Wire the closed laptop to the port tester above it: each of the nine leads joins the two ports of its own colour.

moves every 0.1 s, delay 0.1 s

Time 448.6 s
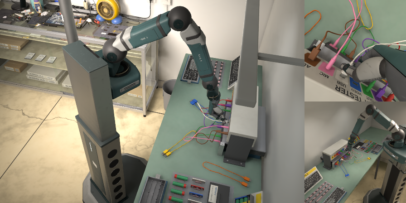C544 R598774508582550472457586527000t546548618i520552623m505540564e530643524

R502500499498500488500
R502500499498501489500
R501500500499500493500
R500499500
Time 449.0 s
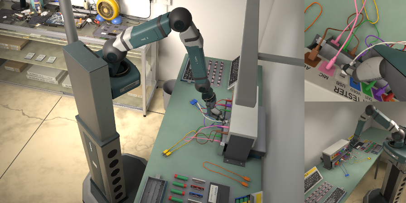C544 R598774508588537470471592526000t546548618i520552623m505540564e531645524

R502498499
R504498499
hold
hold
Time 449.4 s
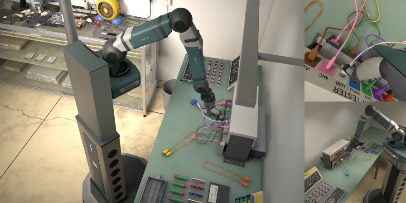C544 R598774508588536470471592526000t546548618i520552624m505540564e531645524

R505498498
R507498498
R509498497
R510498497
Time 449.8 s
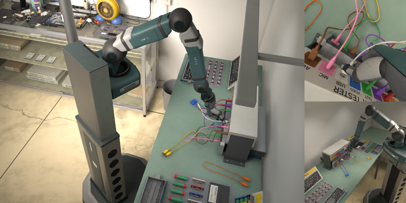C544 R598774508588537470470592526000t546549617i520553624m505540564e531645524

R512498497
R513498497
R512500497
R513499497
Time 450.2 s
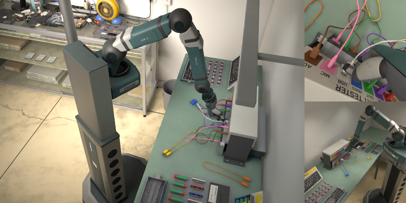C544 R599774507588537470470592526000t547550617i520551623m505540564e532645524

hold
hold
R512499498
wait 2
R513498499i501495498
R514498499
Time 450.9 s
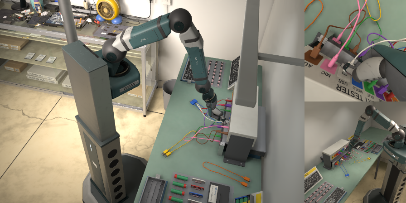C544 R600774507588537470470592526000t547551616i520551623m505540564e532645524

R514498498
R515498496
R515499495499500498500
R515501495
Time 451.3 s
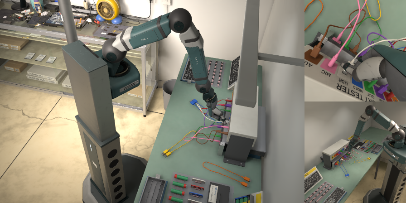C544 R601773507588537470470592526000t547550616i520552623m505540564e532646524

R512501497
R513500498
hold
R513500498499499498500
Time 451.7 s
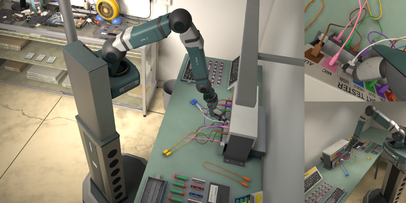C544 R601773507588537470471592526000t547549617i520551622m505540564e532646524

Ri500497499
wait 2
R514500498
R515499499
R515499498
R516499496
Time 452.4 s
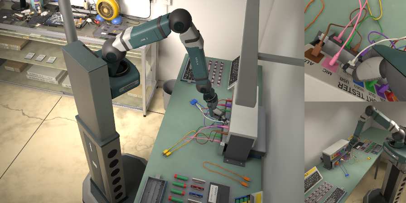C544 R601773507588537470470592526000t547550617i520551623m505540564e532646524

R517500495
R517502495
R518501496
hold
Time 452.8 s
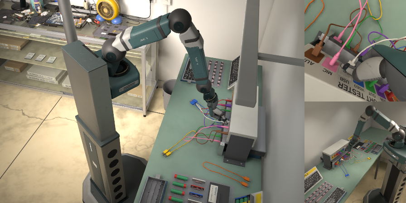C544 R601773507588537470470592525000t547550617i520551622m505540564e532646523

R518500497
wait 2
R514500498t493500502
R510500499i500498500
R507501500
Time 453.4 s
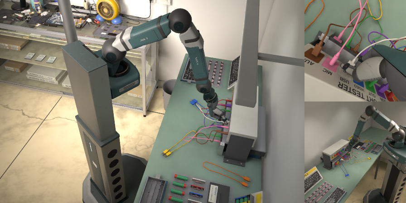C544 R601773507588536470471592526000t547550617i520551623m505540564e532646524

R504500501
R503500501
Rt496500501
hold
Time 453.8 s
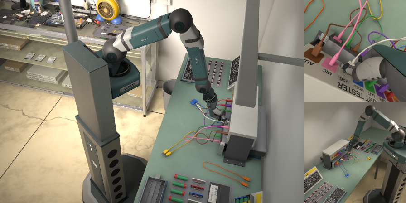C544 R600773507589536470471592525000t547549617i520551623m505540564e532645524

hold
Rt503494501i500501500
Rt504494501
Rt505494501
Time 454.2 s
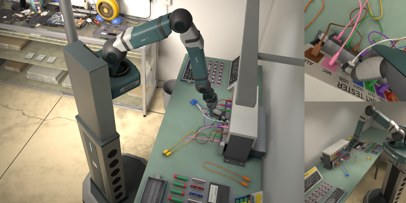C544 R601773507589535470472592525000t550545617i520551622m505540564e532645524

R503500500500500500500t505498499i500500501
Rt504501498i500500501
Rt504503498
Rt504503498
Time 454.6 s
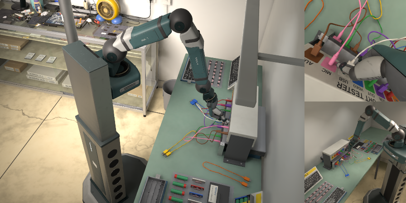C544 R601773507589536470471592525000t556545616i520551623m505540564e532645524

Rt504502498i500501500
Rt504501498
Rt503501498
Rt502502498
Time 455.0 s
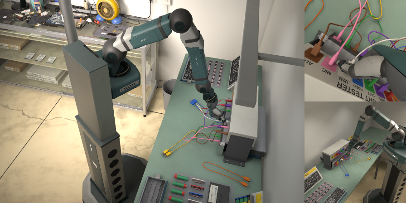C544 R601773507589536470471592525000t561547613i520551623m505540564e532645524

Rt502501498
Rt504503496
R502500500500499502500t505502496
R501501501500498505500t505501496
R500501501500498508500t504499497
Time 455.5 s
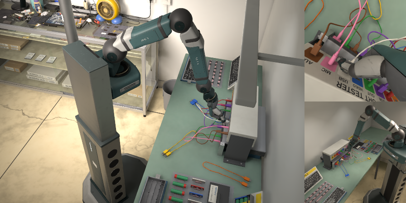C544 R601774508588539471468591525000t564550609i520551623m505540564e531645524

R498501501501498510500t502497499
R496501501501498511500t499497501
R496500501501497511500t495499502
R497500501501497511500t493501502
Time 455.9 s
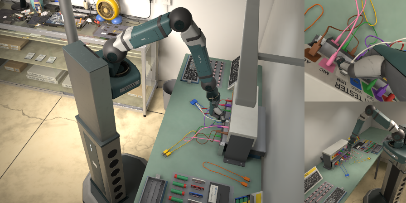C544 R599774508581554475452584524000t561548610i520551623m505540564e531644524

R497501501501497510500t494502503
R498501501501498509500t496501503
R498501501501498507500
Rt500499502
